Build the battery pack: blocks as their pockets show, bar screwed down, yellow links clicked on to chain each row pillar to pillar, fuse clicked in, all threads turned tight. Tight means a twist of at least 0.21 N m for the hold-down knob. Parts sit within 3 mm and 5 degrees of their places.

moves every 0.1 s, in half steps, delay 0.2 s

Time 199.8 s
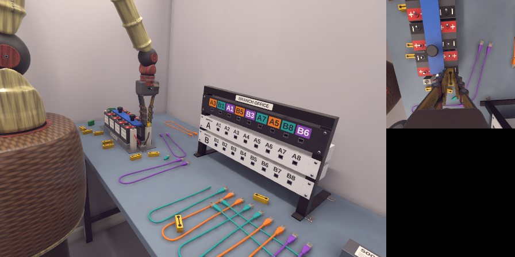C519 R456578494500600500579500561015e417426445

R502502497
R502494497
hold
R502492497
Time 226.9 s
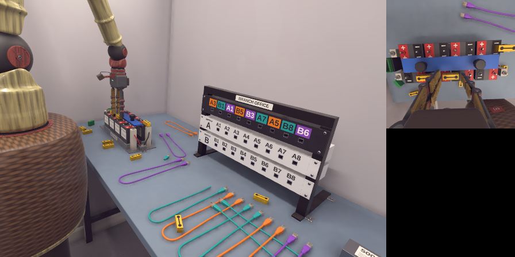C519 R419575512500600500563500422055e398423450

R473530416500506500500
R473570416500506500500
R480588434500506500500
R487592458500504500500
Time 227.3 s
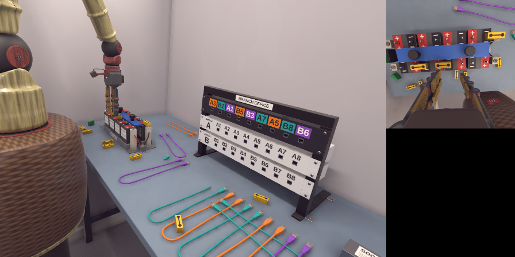C519 R415574501500600500561500421047e396419442

R493584480500504500500
R498558492
R498536495
R500512496
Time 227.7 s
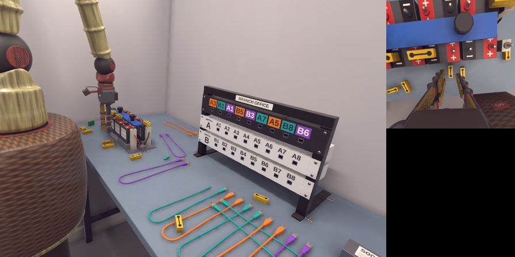C519 R412592491500600500558500419029e398427450

hold
hold
R501498498
hold
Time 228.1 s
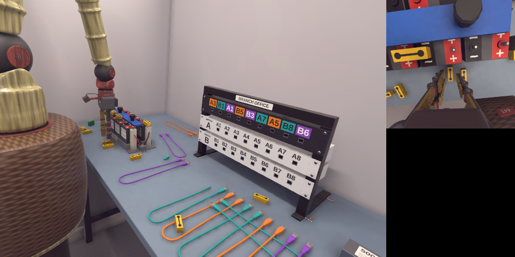C519 R412597491500600500558500418029e399431454

R499506497
R499514497
R497524496
R498528499
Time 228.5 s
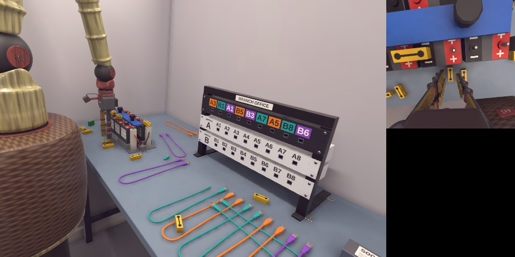C519 R412598491500600500558500418029e400431454

R499526497
R499518497
hold
hold
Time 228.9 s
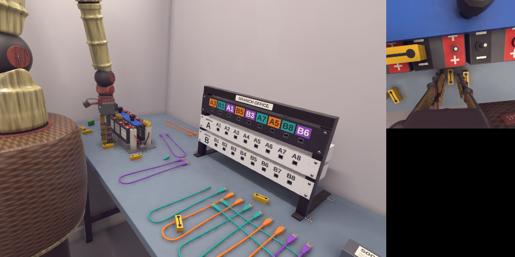C519 R411604491500600500558500418029e401435458

hold
R501498498500502500471
R501498498
R501498498500500500500
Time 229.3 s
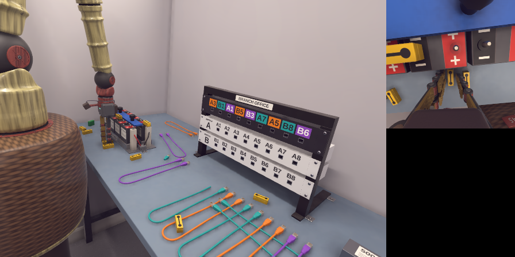C519 R411605491500600500558500418029e401436459

hold
hold
hold
hold
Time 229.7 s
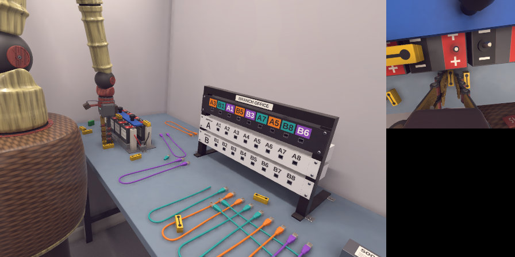C519 R412605491500600500557500418016e401436459

hold
R499494497
R499486497
R499472497500502500500
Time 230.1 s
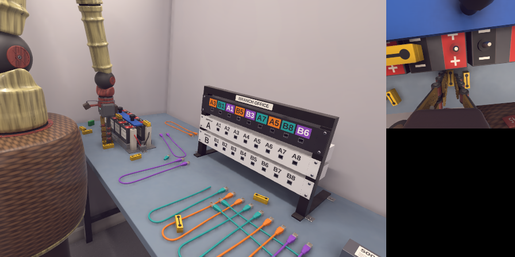C519 R412605491500600500557500418015e401436459

R501448498500510500500
R500428500502518501500
R500418504500528500500
R500420509500536500500
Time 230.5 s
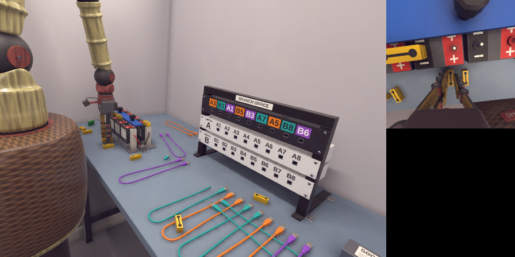C519 R411600491500600500555500417015e400432456

R501424519499540502500
R499428527499542502500
R499434538497542501500
R498440545500540500500
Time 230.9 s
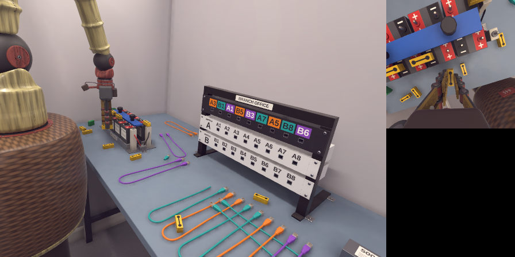C519 R411584493500600501534501406015e396423445

R499450552500540500500
R498458558500540500500
R498466565500542500500
R498474570502542501500
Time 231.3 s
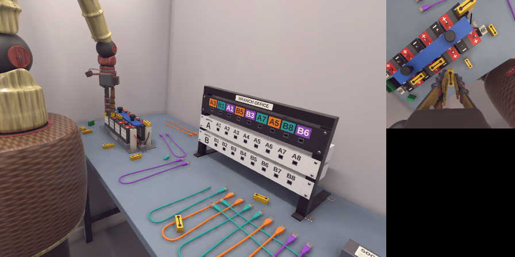C519 R411572503500600500506500400015e394419442

R498482570502540501500
R498486570502540501500
R498490570500540500500
R498492570500540500500
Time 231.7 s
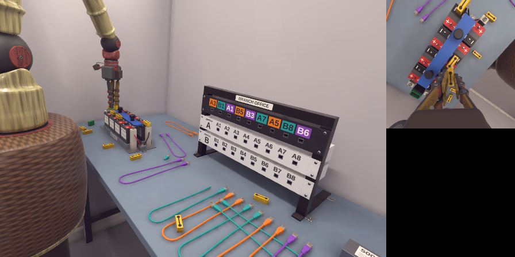C519 R411567517500600499476499403015e394420449

R497492571503540499500
R497492571503540499500
R497492571502540501500
R499496572502540501500
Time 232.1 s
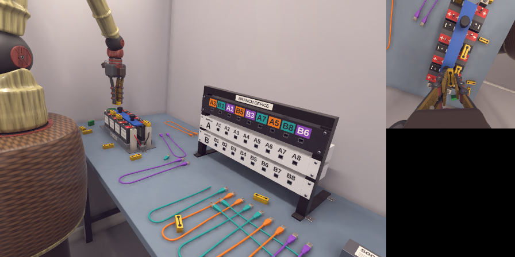C519 R410566533500600499450499413015e394425458

R498512565503534499500
R499528555501526498500
R498532533501514498500
R499524513502506501500
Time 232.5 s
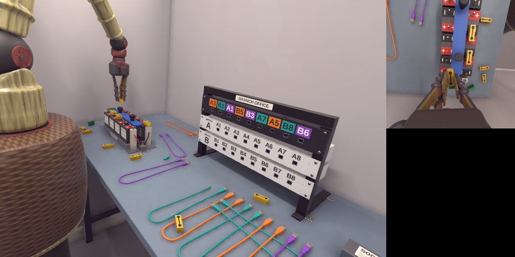C519 R410567548500600499428499430015e394431467

R500512500
R501506494
hold
hold
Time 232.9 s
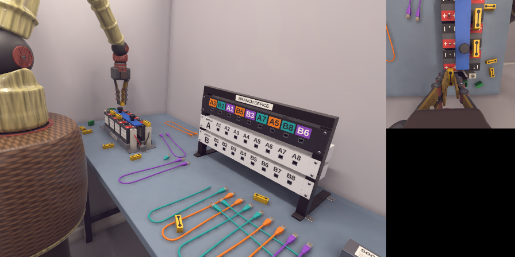C519 R410573553500600499424500435015e395435473

hold
hold
hold
hold
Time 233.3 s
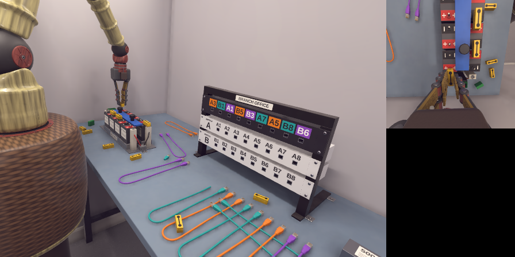C519 R410573552500600500424500435015e395436473

R500496496
R500496496
R500496496
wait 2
R502504497
R502512497501500498500
R502518497
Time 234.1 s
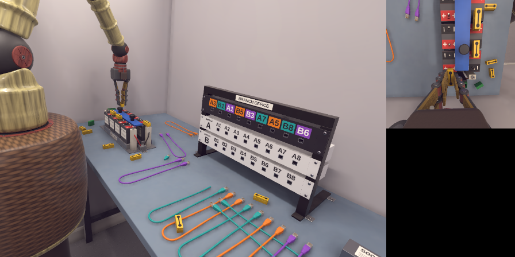C519 R410573552500600500424500435015e395436473

R499520497
R499520497
R499520497502500501500
R500520496
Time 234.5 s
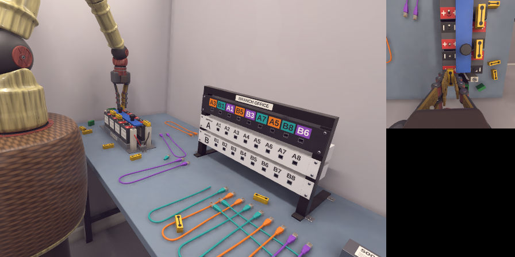C519 R410578552501600500424501435015e395438474

R500526496
R500528496
R500524496
R498518495
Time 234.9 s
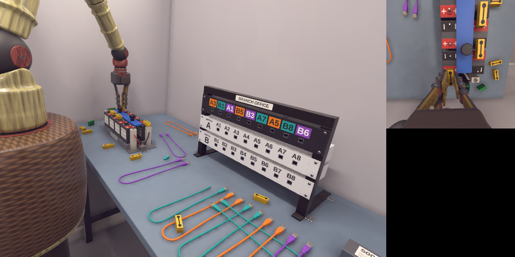C519 R410579552501600501424501435015e395439475

R498508495
R498500495
R498494495
R498492495
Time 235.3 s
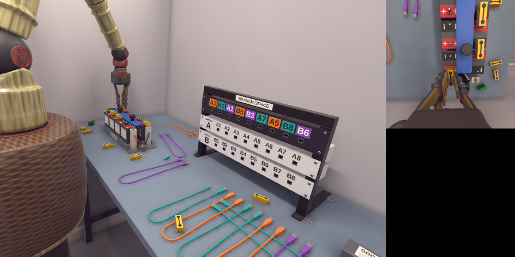C519 R410579552501600501424501435015e395439475

hold
hold
R500492496500500500510
hold
